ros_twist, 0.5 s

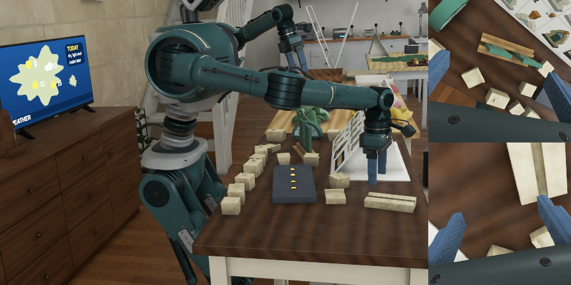R 553 -125 61, 0 0 -100, -30 -95 0, 84. L 304 358 290, 26 -4 -96, 41 -90 15, 110. Base. Camera 487 -1450 522, -27 93 -26, 96 26 -7

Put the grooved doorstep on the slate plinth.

right_twist: {linear: {x: 0.020, y: -0.019, z: -0.018}, angular: {x: 0.00, y: -0.01, z: 0.02}}
right_gripper: {position: 0.084}
left_twist: {linear: {x: 0.000, y: 0.000, z: 0.000}, angular: {x: 0.00, y: 0.00, z: 0.00}}
left_gripper: {position: 0.110}
cmd_vel: {linear: {x: 0.000, y: 0.000}, angular: {z: 0.000}}
